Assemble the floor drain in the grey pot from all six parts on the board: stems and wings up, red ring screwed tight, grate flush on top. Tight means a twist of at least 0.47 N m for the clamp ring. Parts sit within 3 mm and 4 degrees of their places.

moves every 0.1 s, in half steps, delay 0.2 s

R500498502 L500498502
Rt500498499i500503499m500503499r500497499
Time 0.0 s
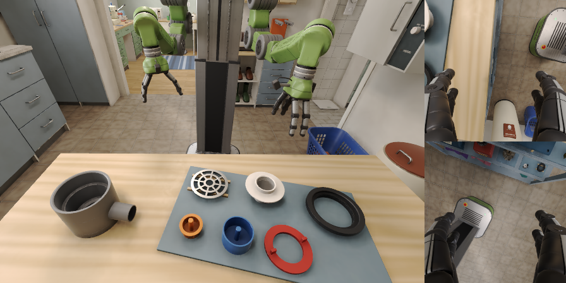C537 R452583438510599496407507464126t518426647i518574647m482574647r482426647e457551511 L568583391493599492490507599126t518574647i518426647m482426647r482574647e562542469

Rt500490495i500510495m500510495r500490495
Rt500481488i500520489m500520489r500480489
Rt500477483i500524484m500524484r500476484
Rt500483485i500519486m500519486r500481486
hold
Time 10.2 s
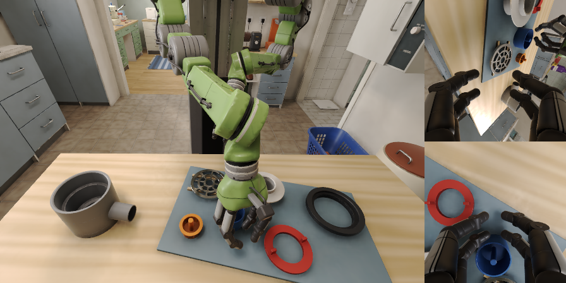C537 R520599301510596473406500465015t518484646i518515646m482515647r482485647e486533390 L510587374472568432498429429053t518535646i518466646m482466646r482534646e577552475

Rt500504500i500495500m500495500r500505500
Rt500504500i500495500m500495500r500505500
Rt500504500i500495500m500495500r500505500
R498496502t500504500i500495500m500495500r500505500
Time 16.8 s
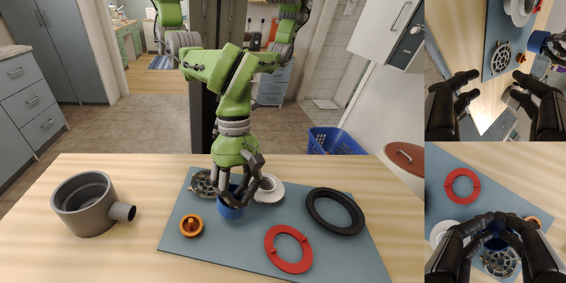C537 R516585314510596473406500465000t518492646i518506646m482513647r482489647e482532403 L510588374472568432498429429053t518535646i518466646m482466646r482534646e577550476

R498496502
R490488502500502500500t500502499
R478476504500504500500i500496498
R454454505500510500500 L492498496
R428440507500516500500 L482498490
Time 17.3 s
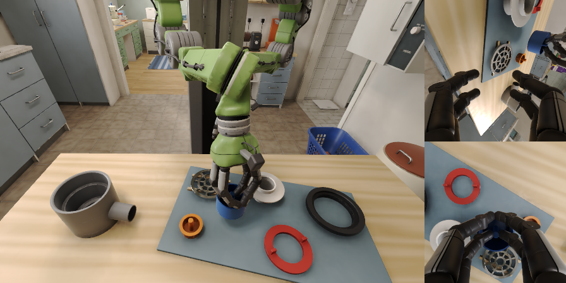C537 R515583314510596472406500466000t518493646i518506646m482513647r482489647e481532403 L510588374472568432498429429053t518535646i518466646m482466646r482534646e577550476

R404446507500520500500 L464498474500502500500
R388464507500522500500 L447500459500504500500
R382482506502524500500 L429500443500506500500
R382494506502526502500 L419500435500508500500
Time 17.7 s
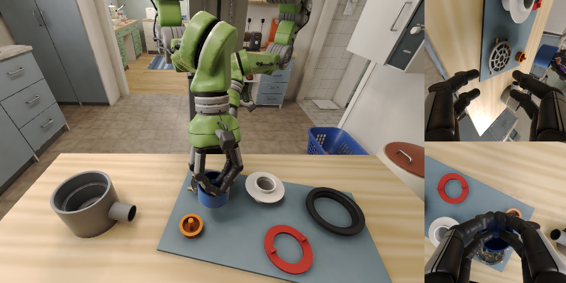C537 R499573315507595471403501477000t518493646i518506646m482513647r482489647e474530407 L505587370471568433497429429053t518535646i518466646m482466646r482534646e571552469

R382500506502526502500 L413500429500508500500
R384500508500524502500 L413500429500506500500
R384498508500524502500 L413502431500506500500
R386500510500524502500 L413502433500508500500
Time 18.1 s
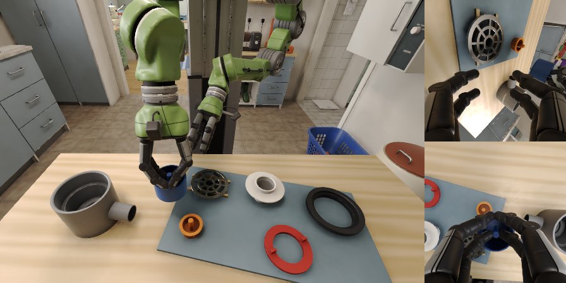C537 R475572316502596471400501494000t518493646i518506646m482513647r482489647e467530409 L488588355469569434493429429053t518535646i518466646m482466646r482534646e557554452

R386498510500526500500 L413500431500508502500
R386500510500526500500 L417500433500508502500
R392498509502524502500 L427502441
R400498509502522502500 L439500451498506500500
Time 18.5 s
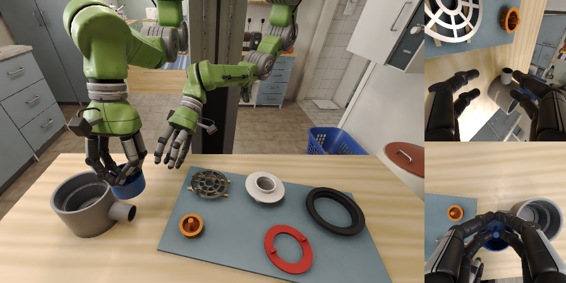C537 R450572317498595470401501512000t518493646i518506646m482513647r482489647e460531410 L470589341466569436490430430053t518535646i518466646m482466646r482534646e541551436

R422496507500518502500 L460500467
R446498507498512502500 L480498484
R474498506500506502500
L502498504500500502500
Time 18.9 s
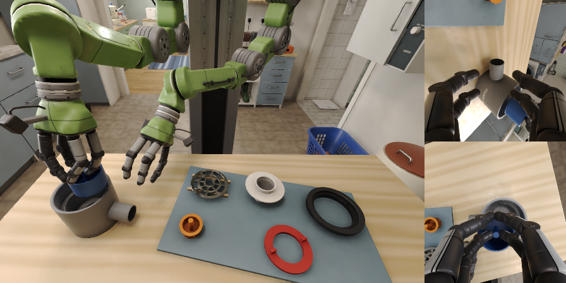C537 R431572318493596472403501526000t518493646i518506646m482513647r482489647e455531409 L458590331464569437487430430053t518535646i518466646m482466646r482534646e533548427

R502496504
hold
R500498502
hold
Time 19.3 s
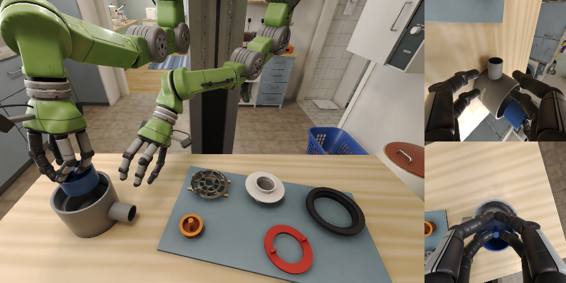C537 R429572319492596472404500528000t518493646i518506646m482513647r482489647e455530409 L458589331463569437488429430053t518535646i518466646m482466646r482534646e533548427

hold
hold
R506496504
L504496502
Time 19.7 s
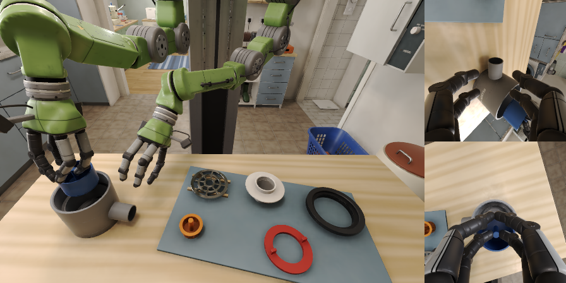C537 R428572319492596472404500528000t518493646i518506646m482513647r482489647e455530408 L458590331463569437488430430053t518535646i518466646m482466646r482534646e533548427

hold
Re498532492
R502498502
Ri500497499
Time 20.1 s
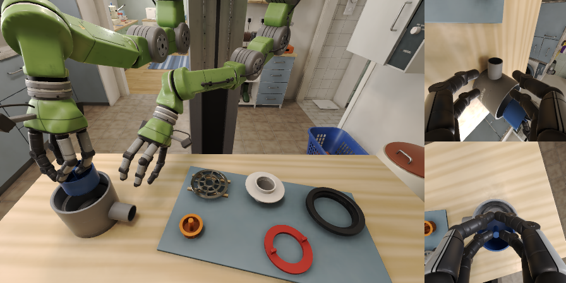C537 R429572319492596472404500528000t518493646i518506646m482513647r482489647e455532408 L458589331463569437488429430053t518535646i518466646m482466646r482534646e533548427

hold
hold
Ri500496498 L502502498
Re500518496 L498508492
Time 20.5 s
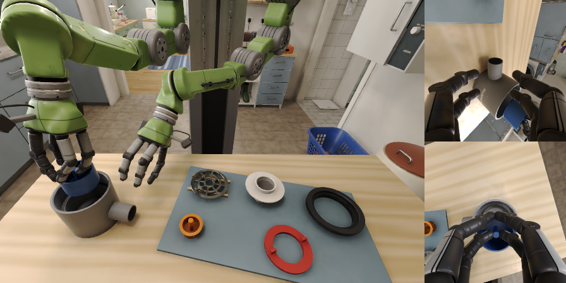C537 R429572319492596472404500528000t518493646i518506646m482513647r482489647e455532408 L458589331463569437488430430053t518535646i518466646m482466646r482534646e533548427

L490518482
R502498502 L484528472
L480538466
L479542462
